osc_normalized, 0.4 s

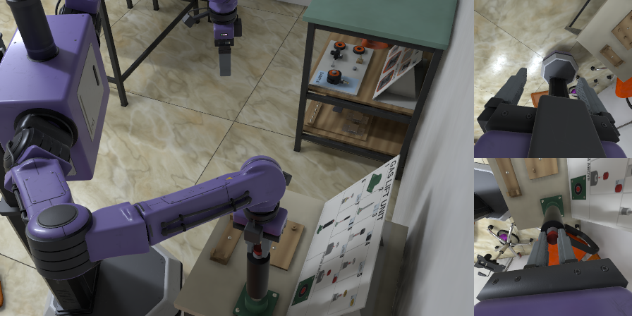R 497 -366 259, 0 0 -100, 90 -43 0, 21. L 449 163 351, 0 0 -100, 0 -100 0, 94. Base. Camera 429 -909 1106, 3 68 -73, 100 -6 -1

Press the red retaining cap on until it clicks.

[-0.004, 0.001, -0.049, 0.000, 0.000, 0.000, 0.99, 0.000, 0.000, 0.000, 0.000, 0.000, 0.000, -1.00, 0.000, 0.000, 0.000]
